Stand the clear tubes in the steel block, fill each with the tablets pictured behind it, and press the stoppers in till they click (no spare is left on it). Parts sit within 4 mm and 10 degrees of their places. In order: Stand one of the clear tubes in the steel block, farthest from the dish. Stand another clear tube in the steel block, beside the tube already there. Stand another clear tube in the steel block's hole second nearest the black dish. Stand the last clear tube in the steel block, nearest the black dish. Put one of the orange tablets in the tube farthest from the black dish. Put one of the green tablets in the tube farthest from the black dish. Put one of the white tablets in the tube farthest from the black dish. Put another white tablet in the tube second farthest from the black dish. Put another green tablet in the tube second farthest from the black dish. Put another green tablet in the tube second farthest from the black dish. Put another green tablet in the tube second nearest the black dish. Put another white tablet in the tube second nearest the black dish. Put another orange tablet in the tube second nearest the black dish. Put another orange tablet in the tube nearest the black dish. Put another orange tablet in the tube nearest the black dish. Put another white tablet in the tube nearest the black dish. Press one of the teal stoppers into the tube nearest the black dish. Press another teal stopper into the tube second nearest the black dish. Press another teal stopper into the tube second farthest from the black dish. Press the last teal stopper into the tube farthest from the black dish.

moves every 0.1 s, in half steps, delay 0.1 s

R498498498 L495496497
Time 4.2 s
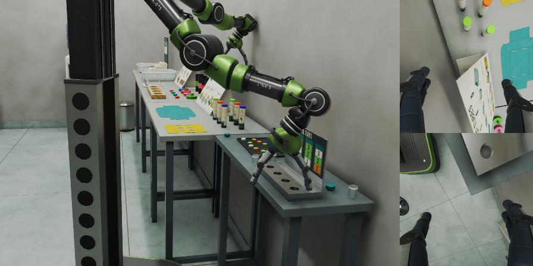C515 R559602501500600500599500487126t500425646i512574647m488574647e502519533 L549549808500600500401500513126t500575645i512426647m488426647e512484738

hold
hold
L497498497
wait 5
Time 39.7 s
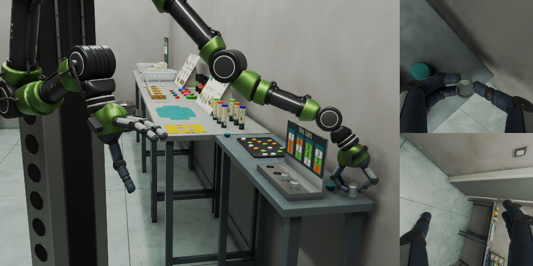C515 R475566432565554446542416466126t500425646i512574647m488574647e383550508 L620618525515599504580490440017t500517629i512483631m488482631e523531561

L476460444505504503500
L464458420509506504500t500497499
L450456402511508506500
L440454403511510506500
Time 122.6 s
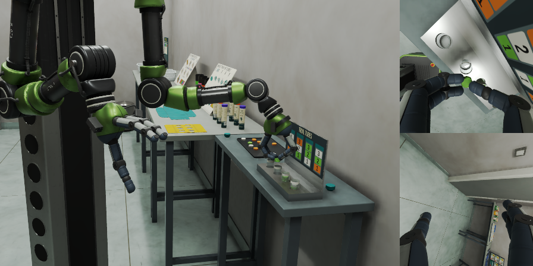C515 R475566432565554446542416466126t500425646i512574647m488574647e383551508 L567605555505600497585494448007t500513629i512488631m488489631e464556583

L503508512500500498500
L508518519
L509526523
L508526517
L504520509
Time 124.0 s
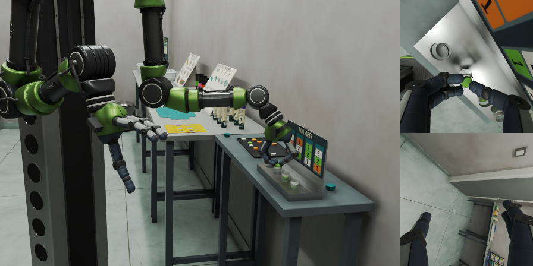C515 R475566432565554446542416466126t500425646i512574647m488574647e383551508 L569611558506600497585493448007t500513629i512488631m488489631e465556583

Lt500507500i500492500m500491500
Lt500511500i500489500m500488500
hold
hold
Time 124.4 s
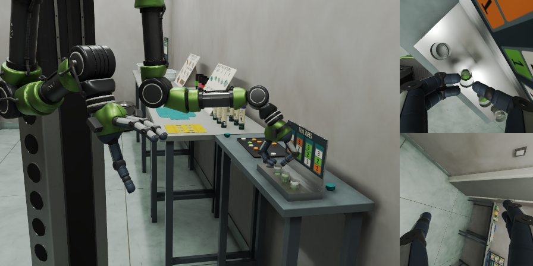C515 R475566432565554446542416466126t500425646i512574647m488574647e383551508 L569611558506600497585493448025t500522629i512479631m488480631e465556583

hold
hold
L498492500
L498482500
L492476512
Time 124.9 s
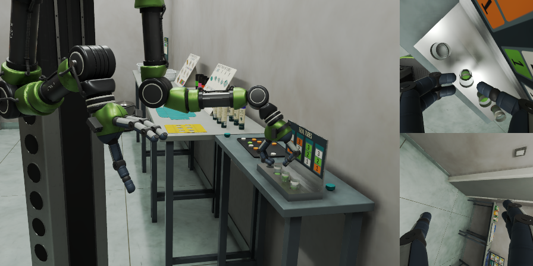C515 R475566432565554446542416466126t500425646i512574647m488574647e383551508 L569610558506600497585493448032t500525629i512476631m488476631e465556583

L482474531
L470482560502500498500
L459494587
L458504609
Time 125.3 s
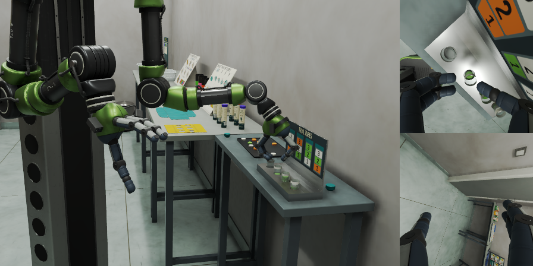C515 R475567432565554446542416466126t500425646i512574647m488574647e383551508 L566607564507600497585492448032t500525629i512476631m488476631e460556583

L464506625
L478506634
L489508637500502500500
L505514634
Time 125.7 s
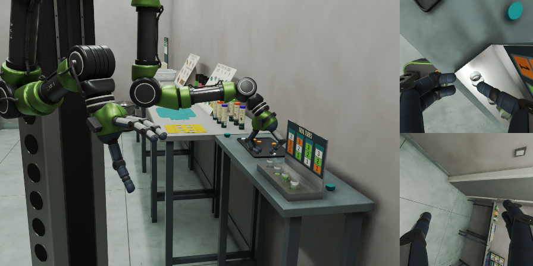C515 R475566432565554446542416466126t500425646i512574647m488574647e383551508 L561608585508600497585492448032t500525629i512476631m488476631e457555582

L520518629
L542520620
L567516610502498502500
L577512598501498504500
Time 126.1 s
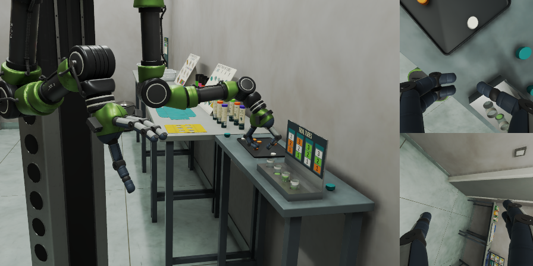C515 R475566432565554446542416466126t500425646i512574647m488574647e383551508 L565611606507600496584492447032t500525629i512476631m488476631e469555585

L572506587
L551508567
L528516545
L511520524
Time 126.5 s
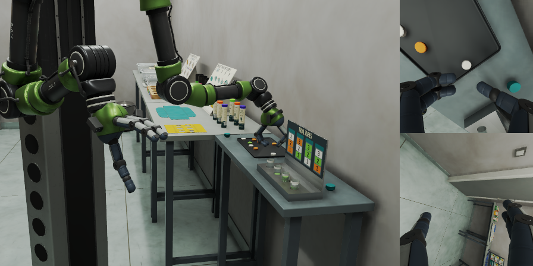C515 R475566432565554446542416466126t500425646i512574647m488574647e383551508 L576613620505600496585493448032t500525629i512476631m488476631e482553593

hold
hold
hold
hold
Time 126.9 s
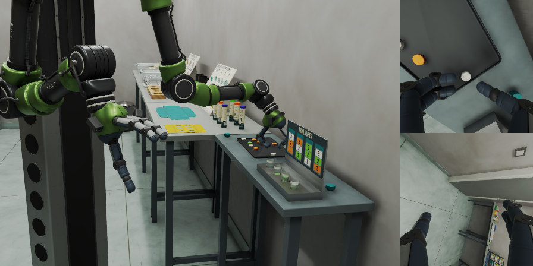C515 R475566432565554446542416466126t500425646i512574647m488574647e383551508 L577616622506600496585493448032t500525629i512476631m488476631e483553594

L498498498500500498500
hold
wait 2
L498518500t500495500i500505500m500505500
L498536498
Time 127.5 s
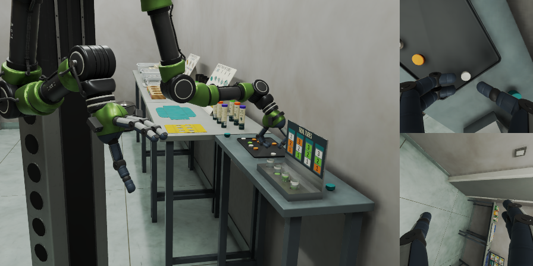C515 R475566432565554446542416466126t500425646i512574647m488574647e383551508 L577616622506600496585493448032t500525629i512476631m488476631e483553594

L498540498t500495500i500505500m500505500
L498528498t500495500i500505500m500505500
L498514500t500495500i500505500m500505500
Lt500495500i500505500m500505500
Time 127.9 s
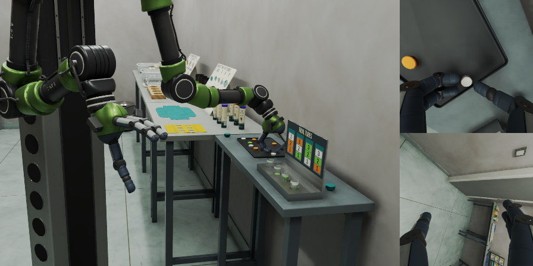C515 R475566432565554446542416466126t500425646i512574647m488574647e383551508 L577622622506600496585493448019t500519629i512482631m488482631e484553594

Lt500495500i500505500m500505500
Lt500495500i500505500m500505500
Lt500495500i500505500m500505500
Lt500499499i500501499m500501499
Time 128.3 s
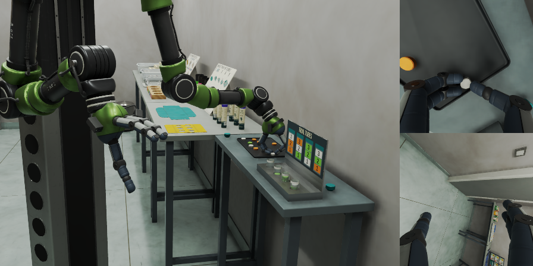C515 R475566432565554446542416466126t500425646i512574647m488574647e383551508 L577622622506600496585493448009t500513630i512487631m488487631e484553594

Lt500498498i500502498m500502498
L498498498
L498492498t500498499i500503499m500503499
L497484497i500502499m500502499
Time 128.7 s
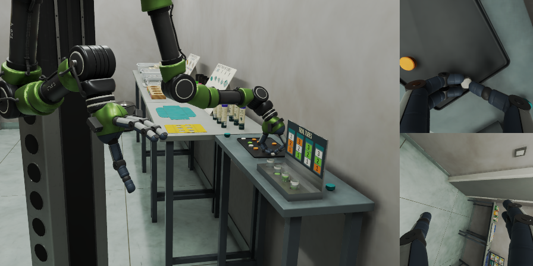C515 R475566432565554446542416466126t500425646i512574647m488574647e383551508 L577622622506600496585493448007t500512628i512488630m488488630e483553594

L491472488
L481464469
L463462441502500502500
L444464414
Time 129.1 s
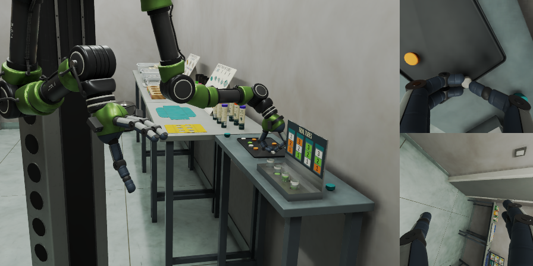C515 R475566432565554446542416466126t500425646i512574647m488574647e383551508 L576618619506600496585493448007t500513629i512488630m488488630e479554591

L430464396
L425464389500502498500
L438462383t500497499
L456462374498502500500
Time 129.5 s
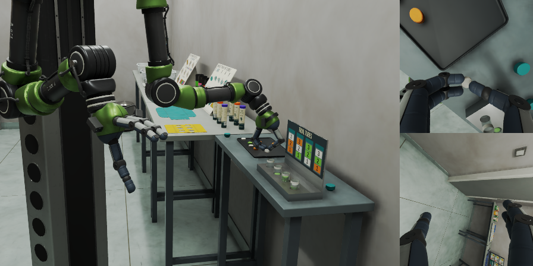C515 R475566432565554446542416466126t500425646i512574647m488574647e383551507 L565612602506600498585493447007t500513629i512488630m488488630e463556583

L486464368t500497498
L507468363i500502499
L526474363498500502500
L530480365
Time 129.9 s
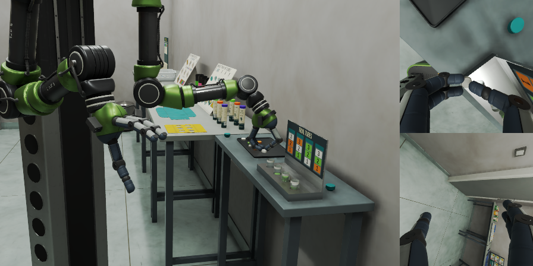C515 R475566432565554446542416466126t500425646i512574647m488574647e383551508 L563606580506600497584494447007t500512629i512488630m488488630e459556583

L525486378
L514490395498498498500
L504496423
L499504449
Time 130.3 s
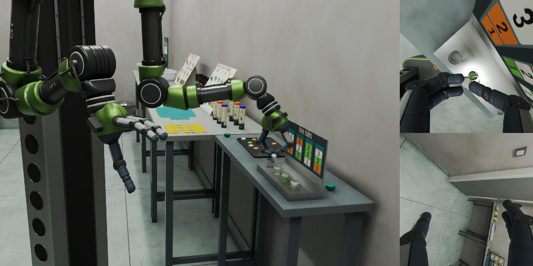C515 R475567432565554446542416466126t500425646i512574647m488574647e383551508 L567604560505600497585494447007t500512629i512488630m488488630e464556583

L496508474498500498500
hold
hold
hold
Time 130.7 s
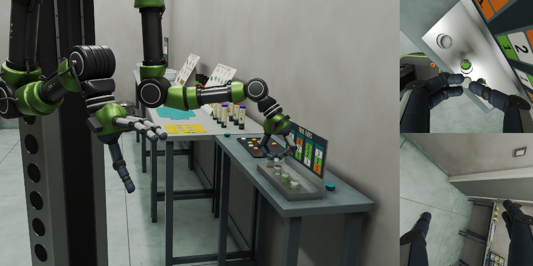C515 R475566432565554446542416466126t500425646i512574647m488574647e383551508 L567605555506600496585493448007t500512629i512488630m488488630e464556583

hold
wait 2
L506508509
L512518518
L513526522
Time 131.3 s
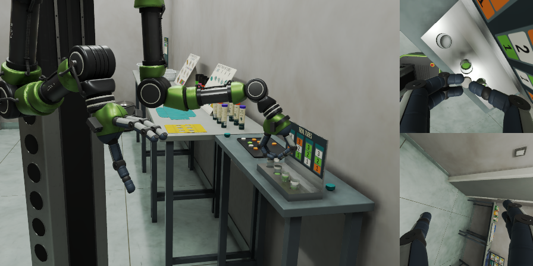C515 R475566432565554446542416466126t500425646i512574647m488574647e383551508 L567605555506600496585493448007t500512629i512488630m488488630e465556583

L510526516
L504522509
L501516504
hold
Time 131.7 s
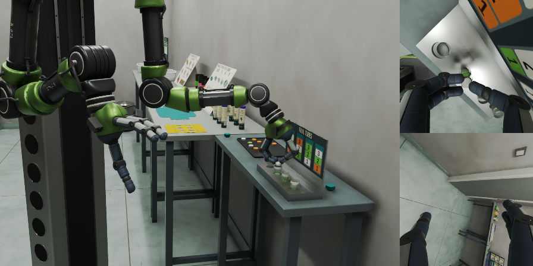C515 R475566432565554446542416466126t500425646i512574647m488574647e383551508 L569610558506600496585493448007t500512629i512488630m488488630e466556583

L498504500
hold
hold
hold
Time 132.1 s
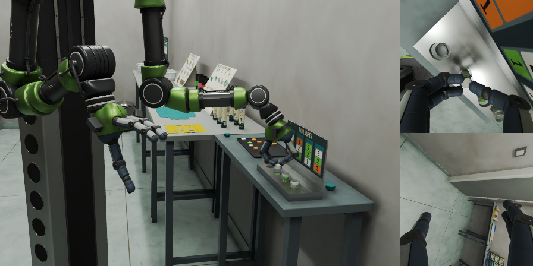C515 R475566432565554446542416466126t500425646i512574647m488574647e383551508 L569611558506600496585493448007t500512629i512488630m488488630e466556583

Li500502500
Lt500499500i500501500m500501500
Lt500501500i500499500m500499500
L498496500t500503500i500498500m500498500
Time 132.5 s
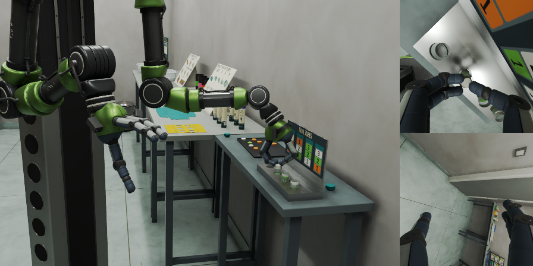C515 R475566432565554446542416466126t500425646i512574647m488574647e383551508 L569611558506600496585493448007t500512629i512488631m488488630e466556583

Lt500504500i500496500m500496500
Lt500511500i500489500m500489500
Lt500510501i500489500m500489500
Lt500508501i500492500
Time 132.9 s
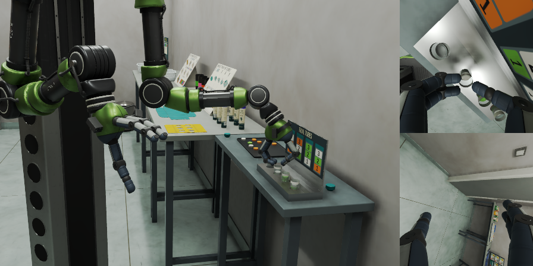C515 R475566432565554446542416466126t500425646i512574647m488574647e383551508 L569611558506600496585493448025t500522629i512479631m488479630e466556583

hold
hold
hold
L498490500
L497480505
